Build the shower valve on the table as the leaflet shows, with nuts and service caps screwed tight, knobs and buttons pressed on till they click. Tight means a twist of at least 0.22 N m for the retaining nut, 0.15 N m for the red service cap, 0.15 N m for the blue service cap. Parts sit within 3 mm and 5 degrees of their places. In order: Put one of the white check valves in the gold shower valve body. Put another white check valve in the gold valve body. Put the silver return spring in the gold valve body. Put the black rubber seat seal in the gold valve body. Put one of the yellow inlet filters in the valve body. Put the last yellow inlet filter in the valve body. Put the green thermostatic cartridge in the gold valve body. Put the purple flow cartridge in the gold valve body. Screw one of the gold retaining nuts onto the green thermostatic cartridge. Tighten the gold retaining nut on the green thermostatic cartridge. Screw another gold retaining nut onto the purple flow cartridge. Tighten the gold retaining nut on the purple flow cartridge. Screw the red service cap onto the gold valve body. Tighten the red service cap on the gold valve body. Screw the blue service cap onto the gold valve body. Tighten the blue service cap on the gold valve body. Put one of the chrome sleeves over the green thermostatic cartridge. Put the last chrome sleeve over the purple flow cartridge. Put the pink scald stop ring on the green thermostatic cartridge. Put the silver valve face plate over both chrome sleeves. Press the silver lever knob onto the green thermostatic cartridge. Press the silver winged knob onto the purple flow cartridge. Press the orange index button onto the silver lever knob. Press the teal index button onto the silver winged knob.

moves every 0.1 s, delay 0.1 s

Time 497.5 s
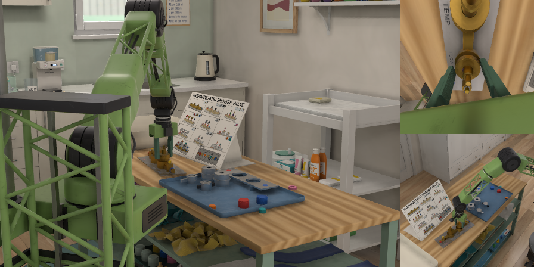C512 R462648836500600500579500562054e454505752

hold
hold
hold
hold
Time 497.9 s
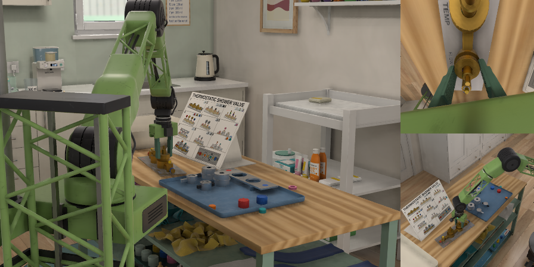C512 R462648836500600501578500562047e454505752

hold
R500500499500509500500
R500500499500525500500
R499500499500537500500
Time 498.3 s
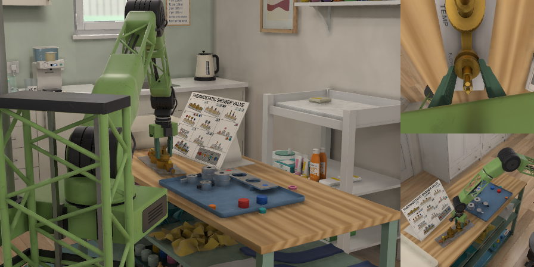C512 R462648836500600501588500548047e454505752

R499500499500540500500
R499500499500540500500
R500500499499541500500
R500500499499541500500
